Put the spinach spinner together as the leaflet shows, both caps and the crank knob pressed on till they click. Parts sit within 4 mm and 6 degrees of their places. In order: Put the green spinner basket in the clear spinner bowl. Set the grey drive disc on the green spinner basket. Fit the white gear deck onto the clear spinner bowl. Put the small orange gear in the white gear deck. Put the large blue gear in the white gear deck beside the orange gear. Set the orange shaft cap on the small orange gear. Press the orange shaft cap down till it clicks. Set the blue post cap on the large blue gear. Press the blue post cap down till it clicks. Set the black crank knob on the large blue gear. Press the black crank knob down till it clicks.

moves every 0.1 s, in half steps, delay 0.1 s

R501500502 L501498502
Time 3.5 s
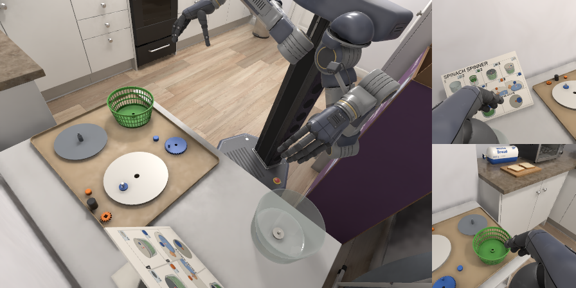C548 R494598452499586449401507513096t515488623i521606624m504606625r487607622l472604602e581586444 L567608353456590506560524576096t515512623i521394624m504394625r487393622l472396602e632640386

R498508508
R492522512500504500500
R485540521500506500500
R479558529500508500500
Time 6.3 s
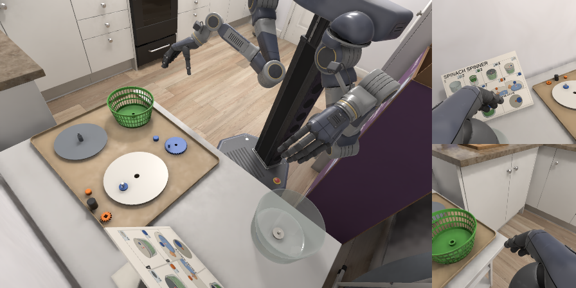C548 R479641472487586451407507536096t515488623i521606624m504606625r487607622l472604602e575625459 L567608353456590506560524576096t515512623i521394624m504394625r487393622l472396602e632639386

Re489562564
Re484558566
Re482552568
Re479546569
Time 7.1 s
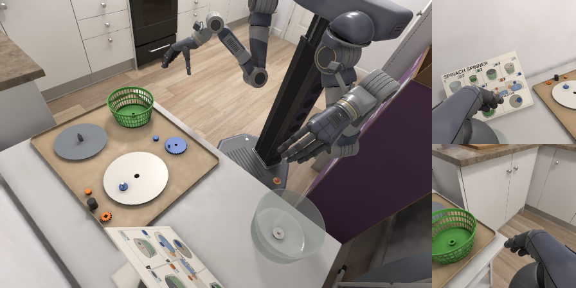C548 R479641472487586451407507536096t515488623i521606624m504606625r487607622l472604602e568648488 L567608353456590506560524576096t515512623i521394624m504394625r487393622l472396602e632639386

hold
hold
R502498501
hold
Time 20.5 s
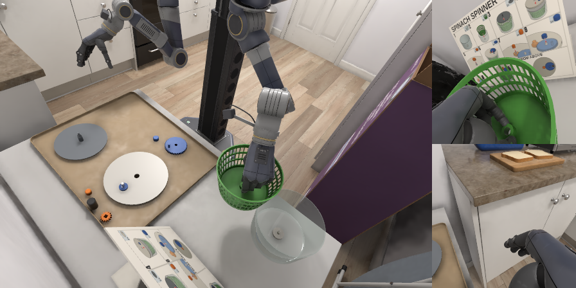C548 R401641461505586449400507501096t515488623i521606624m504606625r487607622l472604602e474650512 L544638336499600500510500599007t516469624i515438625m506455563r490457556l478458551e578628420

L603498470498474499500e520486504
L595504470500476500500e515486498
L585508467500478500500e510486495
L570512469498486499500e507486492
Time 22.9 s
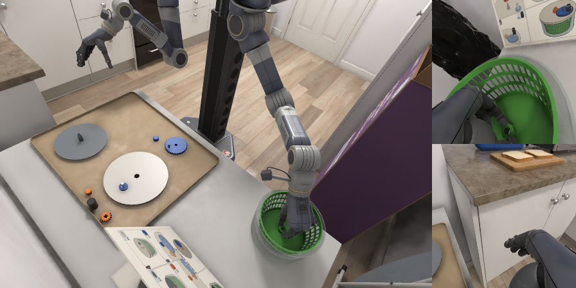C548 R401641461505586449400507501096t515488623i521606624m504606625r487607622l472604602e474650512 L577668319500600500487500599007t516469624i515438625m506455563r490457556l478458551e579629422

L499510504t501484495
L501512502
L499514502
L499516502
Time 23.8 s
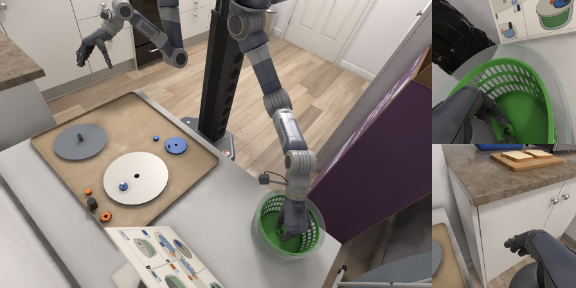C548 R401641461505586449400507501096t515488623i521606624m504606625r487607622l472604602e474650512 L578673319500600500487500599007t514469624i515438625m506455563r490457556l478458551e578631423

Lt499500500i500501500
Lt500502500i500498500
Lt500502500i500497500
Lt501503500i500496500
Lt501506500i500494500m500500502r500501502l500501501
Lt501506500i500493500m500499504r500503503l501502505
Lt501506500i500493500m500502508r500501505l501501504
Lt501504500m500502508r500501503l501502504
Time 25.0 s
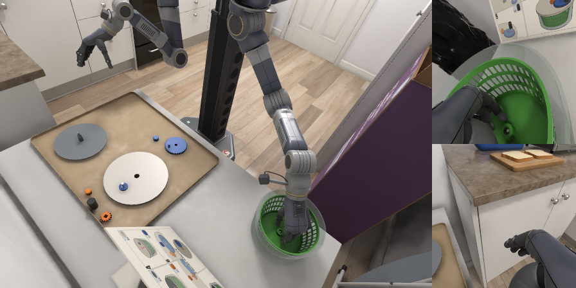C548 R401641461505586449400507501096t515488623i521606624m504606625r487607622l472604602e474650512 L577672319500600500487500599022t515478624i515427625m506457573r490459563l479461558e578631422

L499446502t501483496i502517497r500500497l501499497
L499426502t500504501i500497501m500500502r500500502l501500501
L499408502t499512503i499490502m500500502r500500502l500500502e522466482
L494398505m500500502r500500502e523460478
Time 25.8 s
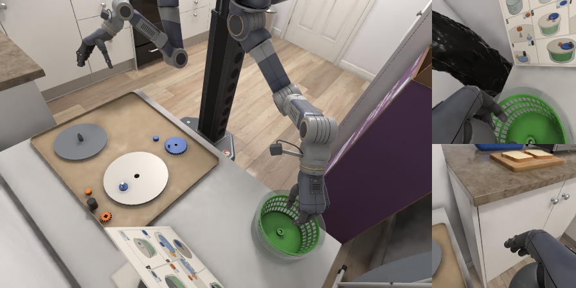C548 R401641461505586449400507501096t515488623i521606624m504606625r487607622l472604602e474650512 L571640322496600500489499599018t515476624i515430625m507457574r490460565l479461559e583622417

L401496544502508515500i500501500e481526509
L401500544502510515500e479526508
L401502544504510516500
L401502544504508516500
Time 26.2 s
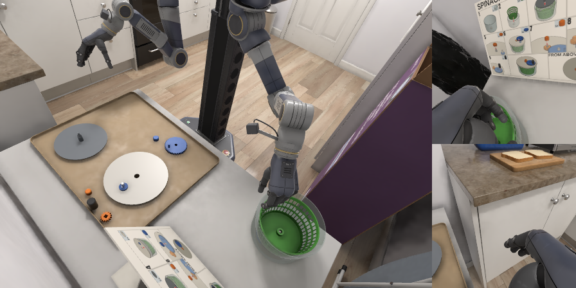C548 R401641461505586449400507501096t515488623i521606624m504606625r487607622l472604602e474650512 L551639330486599502495497600016t515475624i515431625m507457574r490460566l479461559e580627419

L401502544501508517500
L402504542501510517500e474524509
L404508542503510518500e475522507
L404510542503510518500e470524510
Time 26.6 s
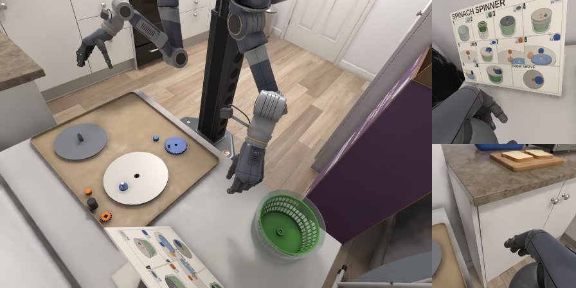C548 R401641461505586449400507501096t515488623i521606624m504606625r487607622l472604602e474650512 L529640339475597505502495600016t515475624i515431625m507457574r490460566l479461559e573633421

L401512544503510518500e467526513
L403514544501510517500e466526515
L404516542501510517500e468526516
L404516542503510518500e467522513
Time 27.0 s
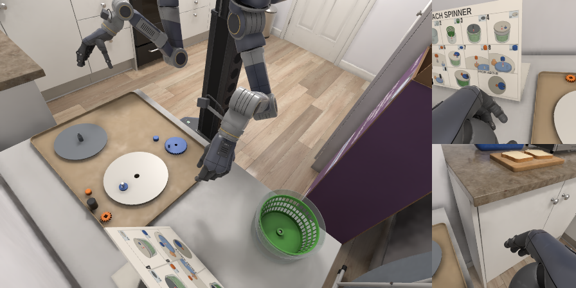C548 R401641461505586449400507501096t515488623i521606624m504606625r487607622l472604602e474650513 L507643349463592509510494599016t515475624i515431625m507457574r490460566l479461559e566639424

L404514542503508518500e467520513
L402514542501508517500e467518511
L402516542502508515500e467516511
L404516542502508515500e470514510
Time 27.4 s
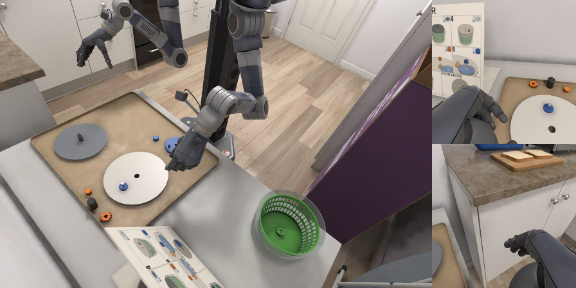C548 R401641461505586449400507501096t515488623i521606624m504606625r487607622l472604602e474650512 L485647358452587514518494598016t515475624i515431625m507457574r490460566l479461559e559643427

L403516544501508517500e471512508
L404516542501508517500
L404516542501510517500
L402516542501510517500
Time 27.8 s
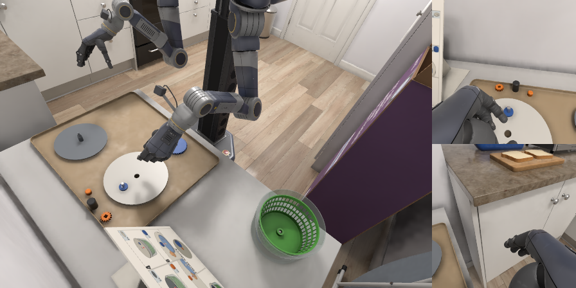C548 R401641461505586449400507501096t515488623i521606624m504606625r487607622l472604602e474650512 L463650368443580519525495597016t515475624i515431625m507457574r490460566l479461559e552646428

L404516542502508515500
L404516542502508515500e472498490
L404516542501508517500e471496485
L407518539501508517500e469496486
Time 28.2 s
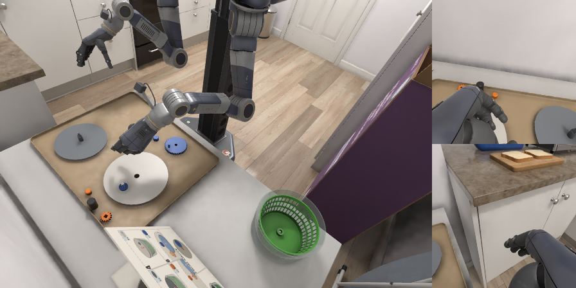C548 R401641461505586449400507501096t515488623i521606624m504606625r487607622l472604602e474650512 L441654377436572525533497594016t515475624i515431625m507457574r490460566l479461559e545646427

L414520537502506515500e467494486
L424520532501504511500
L435520529
L449516522
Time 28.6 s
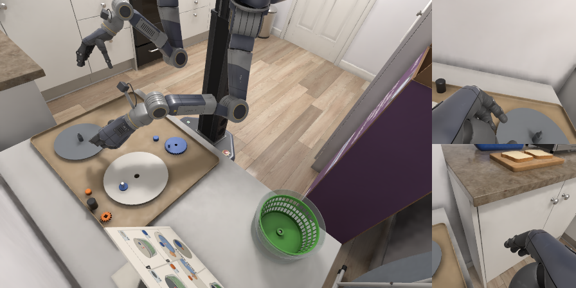C548 R401641461505586449400507501096t515488623i521606624m504606625r487607622l472604602e474650513 L419659386430565530538499592016t515475624i515431625m507457574r490460566l479461559e536645424

L464512516
L478508510
L493504504
L499500502
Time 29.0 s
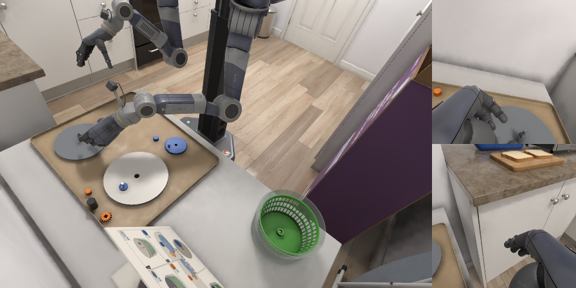C548 R401641461505586449400507501096t515488623i521606624m504606625r487607622l472604602e474650513 L412662390430565529538499593016t515475624i515431625m507457574r490460566l479461559e532644423

hold
hold
L493508502
L484520506498502501500
L476528510
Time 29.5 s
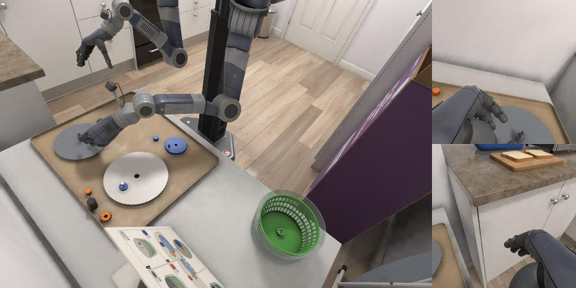C548 R401641461505586449400507501096t515488623i521606624m504606625r487607622l472604602e474650513 L411663390430565529538499593016t515475624i515431625m507457574r490460566l479461559e532644423

L471532512
L476526512
L483518509
L488514505
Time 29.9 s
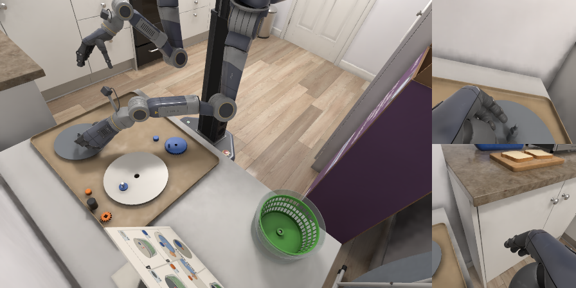C548 R401641461505586449400507501096t515488623i521606624m504606625r487607622l472604602e474650513 L406669392430565529539500592016t515475624i515431625m507457574r490460566l479461559e528644423

L493510504
L497504503
L499502502
hold
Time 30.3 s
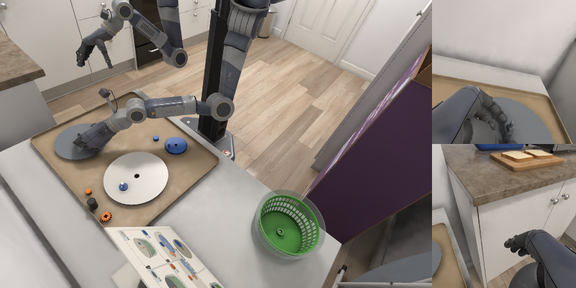C548 R401641461505586449400507501096t515488623i521606624m504606625r487607622l472604602e474650513 L403672393429565529539500592016t515475624i515431625m507457574r490460566l479461559e526644424

Lt500496500i500504500
Lt500495500
Lt500495500i500505500
Lt500495500i500505500
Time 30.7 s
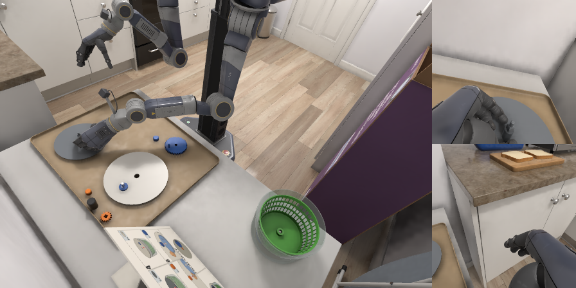C548 R401641461505586449400507501096t515488623i521606624m504606625r487607622l472604602e474650513 L403672392429565529538500592012t515472625i515433625m507457574r490460566l479461559e526644424

L501498502t500496500
Lt500495500i501505500
Lt500495500i501505500
Lt500497500i501505500
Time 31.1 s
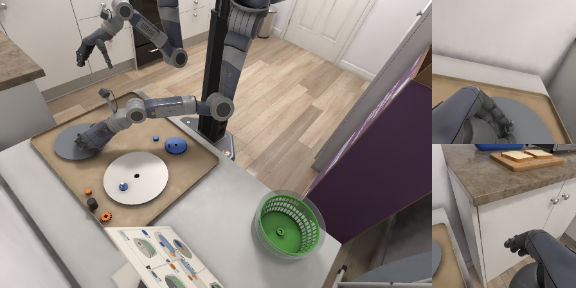C548 R401641461505586449400507501096t515488623i521606624m504606625r487607622l472604602e474650513 L403672393429565529539500592005t515467625i515438625m507457574r490460566l479461559e526644424

Lt500496499i500504499
Lt500490496i501509496m500500498r500500498l500500498
Lt501484494i502515494m500500497r500500497l501500497
Lm500500497
Lm500500497r500500497l501499497
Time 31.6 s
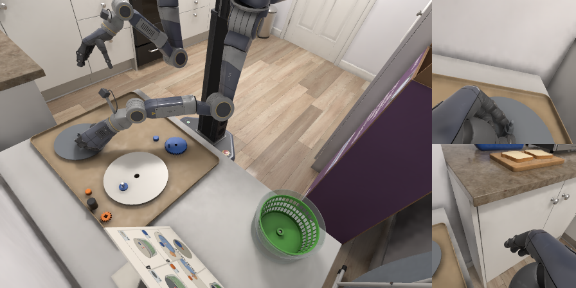C548 R401641461505586449400507501096t515488623i521606624m504606625r487607622l472604602e474650513 L403672393429565529539500592002t515465624i516440625m507456572r490460564l479461558e526644424

Lt502485495m500500497r500500497
Lm500500497l500500498
Lm500500497r500500497l500500498
hold
Lm500500497r500499497l500499498
hold
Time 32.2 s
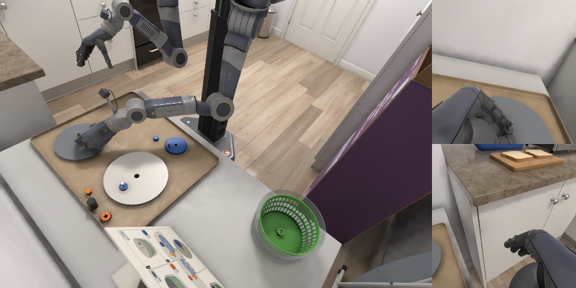C548 R401641461505586449400507501096t515488623i521606624m504606625r487607622l472604602e474650513 L403672393429565529539500592002t515465624i516440625m507456567r490460558l479460553e526644424

Lm500500497l500499498
L500496500r499499499
hold
Lm500499499r500499499l500499499
hold
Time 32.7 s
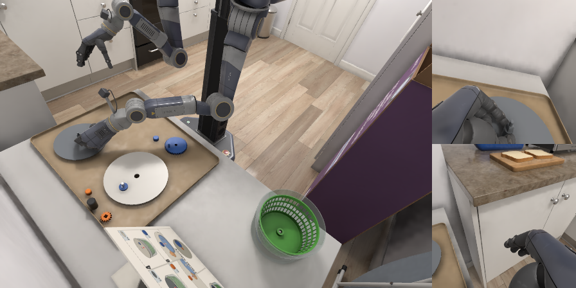C548 R401641461505586449400507501096t515488623i521606624m504606625r487607622l472604602e474650513 L403672392429565529539500592002t515465624i516440625m507456564r490458557l478459551e526643423

hold
L501486502
L504474501
L513456498500496500500
L525444493500494500500e516500496
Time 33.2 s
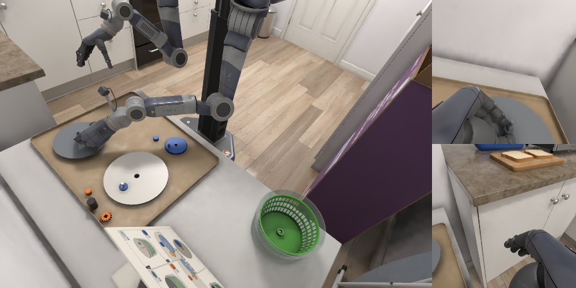C548 R401641461505586449400507501096t515488623i521606624m504606625r487607622l472604602e474650513 L403669392429565529538500592002t515465624i516440625m507455563r490458556l478458551e526643423

L553442482500488500500e531508507
L578444471500482500500e543518525
L589446468500480500500e542520533
L591448467500480500500e538518534
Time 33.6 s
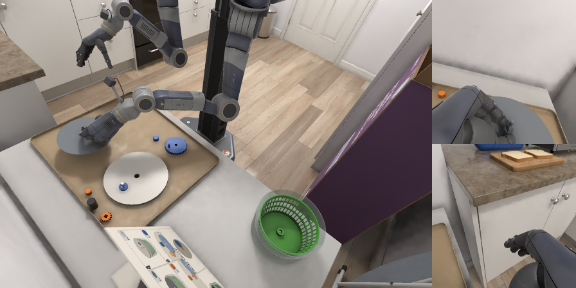C548 R401641461505586449400507501096t515488623i521606624m504606625r487607622l472604602e474650513 L414657388427565522530500596002t515465624i516440625m507455563r490458556l478458551e532646426

L591450467500482500500e532516533
L593450467500482500500e528512531
L593452467500482500500e525510528
L594456465500482500500
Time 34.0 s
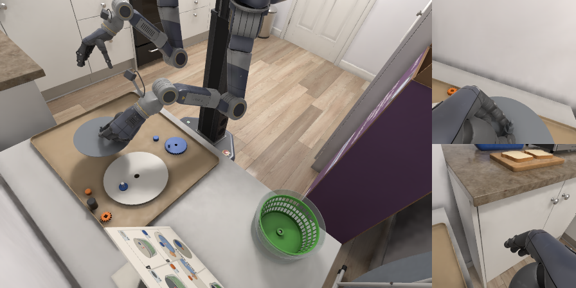C548 R401641461505586449400507501096t515488623i521606624m504606625r487607622l472604602e474650512 L434646380424564511515501599002t515465624i516440625m507455563r490458556l478458551e540649434

L596462464500480500500
L598466465500478500500
L601474463500476500500
L601482463500476500500
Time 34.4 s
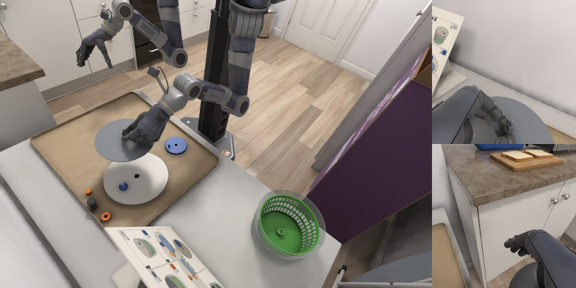C548 R401641461505586449400507501096t515488623i521606624m504606625r487607622l472604602e474650512 L456637371423564499499501600002t515465624i516440625m507455563r490458556l478458551e543651440

L601492463500476500500
L601496463500476500500
L601498463500478500500
L601500463501480498500
